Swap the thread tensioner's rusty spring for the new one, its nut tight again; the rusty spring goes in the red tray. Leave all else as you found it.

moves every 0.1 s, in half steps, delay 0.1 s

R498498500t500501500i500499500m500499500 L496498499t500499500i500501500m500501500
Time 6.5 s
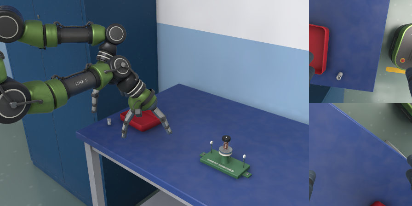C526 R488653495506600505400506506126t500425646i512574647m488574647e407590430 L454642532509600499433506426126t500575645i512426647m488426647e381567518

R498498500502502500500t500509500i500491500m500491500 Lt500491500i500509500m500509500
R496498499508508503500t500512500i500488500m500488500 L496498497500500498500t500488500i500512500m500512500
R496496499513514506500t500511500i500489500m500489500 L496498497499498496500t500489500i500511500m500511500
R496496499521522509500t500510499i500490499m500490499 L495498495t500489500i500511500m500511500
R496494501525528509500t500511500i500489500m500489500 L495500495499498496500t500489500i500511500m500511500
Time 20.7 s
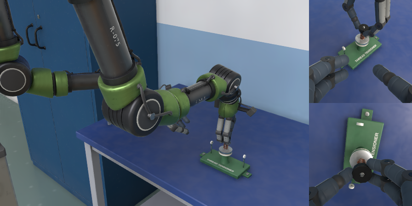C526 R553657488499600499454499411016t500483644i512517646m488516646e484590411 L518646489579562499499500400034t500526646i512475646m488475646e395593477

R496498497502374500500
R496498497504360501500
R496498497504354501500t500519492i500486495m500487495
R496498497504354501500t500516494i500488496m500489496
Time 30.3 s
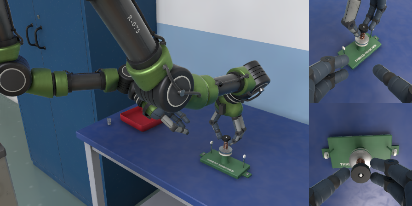C526 R552657488500600499569499427028t500476645i512522646m488521646e501581422 L518646489579562499499500400034t500526646i512475646m488475646e395593477

R498496502502644500500m500502501
R498496502502640500500m500502501
R500498502502636498500t500500501i500499501m500500501
R500498502502614498500t500504500i500496500m500495500
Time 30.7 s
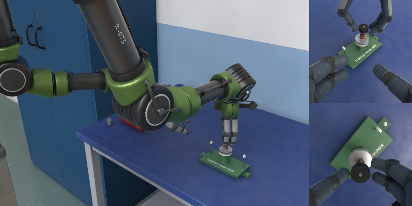C526 R552657488499600499494499400031t500476645i512523646m488524647e490588414 L518646489579562499499500400034t500526646i512475646m488475646e395593477

R500498502502588498500t500504500i500496500
R500496502502554498500t500505500i500495500m500495500
R498498500t500503499i500498499m500498499
Rt500506498i500495499m500495498
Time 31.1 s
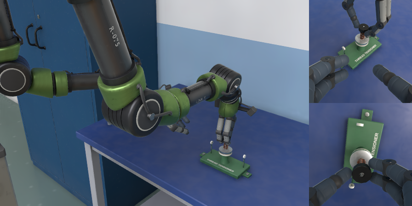C526 R553656488499600500449500414022t500480645i512519646m488520647e484590411 L518646489579562499499500400034t500526646i512475646m488475646e395593477

Rt500508497i500494498m500492497
Rt500507498m500493498
Rt500507498
R498498500500492500500m500493498
R496498499500462500500i500495499
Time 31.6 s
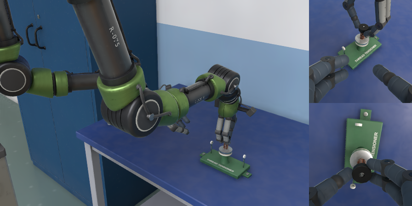C526 R553657488500600500447500415019t500482644i512517646m488519646e484590411 L518646489579562499499500400034t500526646i512475646m488475646e395593477

R496498499500428500500
R496498499500392500500
R496498499500372500500
R496498499502360500500t500508497i500495498
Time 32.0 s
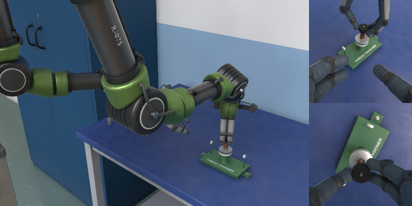C526 R552657488500600499486499401019t500481645i512516646m488518646e486589412 L518646489579562499499500400034t500526646i512475646m488475646e395593477

R496498497502356500500t500510497i500494498m500493498
R496498497502354500500m500492498
R496498497502354502500t500508498i500496499m500494499
R496498497502354502500t500509497i500495498m500493498
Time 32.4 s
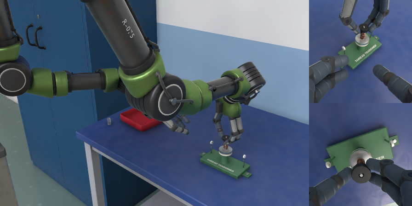C526 R552657488501600499563499422018t500481645i512516646m488518646e496584418 L518646489579562499499500400034t500526646i512475646m488475646e395593477

R496498497500362502500t500506498i500496499m500495499
R496498497500390502500t500501500i500499500m500499500
R496498497500434502500t500499500i500501500m500501500
R496498497500498502500t500498500i500502500m500502500
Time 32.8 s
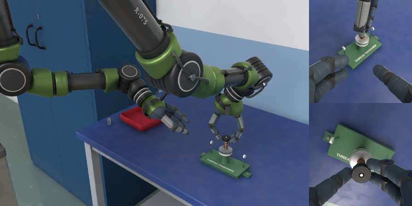C526 R552656488500600500599500483020t500481645i512517646m488518647e507576429 L518646489579562499499500400034t500526646i512475646m488475646e395593477

R498498498500556500500t500497500i500504500m500504500
R498498498500602500500t500496500
R498498500500628500500t500497500i500504500m500503500
R498498500500640500500t500498500i500503500m500502500
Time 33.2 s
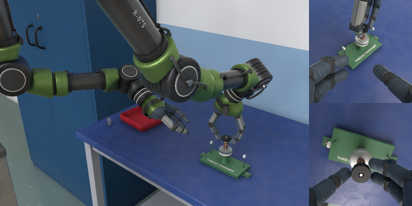C526 R552657488500600500589500455027t500477645i512520646m488522647e505578426 L518646489579562499499500400034t500526646i512475646m488475646e395593477

R498498502502644500500i500503500m500502500
R498498502502644500500t500499500
R498496502502644500500
R500496500502640500500
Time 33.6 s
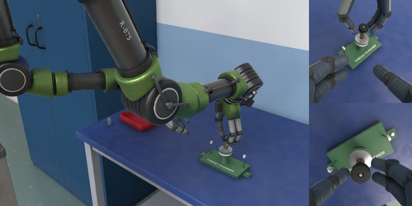C526 R552657488499600499528499404031t500476645i512523646m488524647e494586417 L518646489579562499499500400034t500526646i512475646m488475646e395593477

R500496500502632498500t500503501i500497501m500496500
R500496502502606498500t500504501i500496501m500495500
R500498502502572498500t500504500i500496500m500495500
R498498502502512498500i500498499m500498499
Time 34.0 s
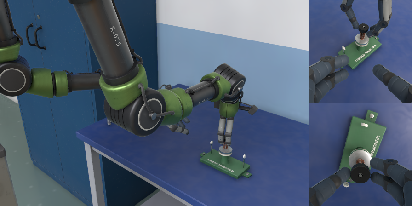C526 R553656488499600500459499409026t500478646i512521647m488521647e485589411 L518646489579562499499500400034t500526646i512475646m488475646e395593477

R496500499500456498500t500506498i500495499m500495499
R496500499500406500500t500503499i500498499m500498499
R498498500500376500500t500507498i500495499m500495499
R496498499502362500500t500511496i500493498m500493498
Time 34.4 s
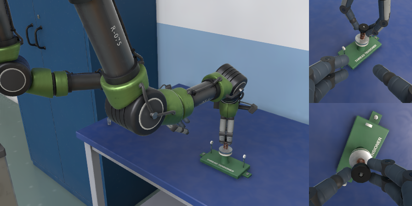C526 R552657488500600499482499402020t500481645i512518646m488517646e486589412 L518646489579562499499500400034t500526646i512475646m488475646e395593477

R496498499502356500500t500512496i500492498m500492498
R496498499502354500500t500512496
R496496497502354502500m500492498
R496496497502354502500
